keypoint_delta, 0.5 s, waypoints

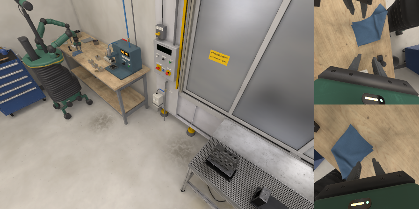R -1336 1282 2524, -7 100 3, 96 5 29, 40. L -1460 1193 2656, 0 100 -7, -94 -2 -34, 40. Base. Camera 1442, -1 72 69, 100 1 0

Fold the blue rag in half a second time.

R505517557511499468471498528 L549603481528498469489501522 B500500500
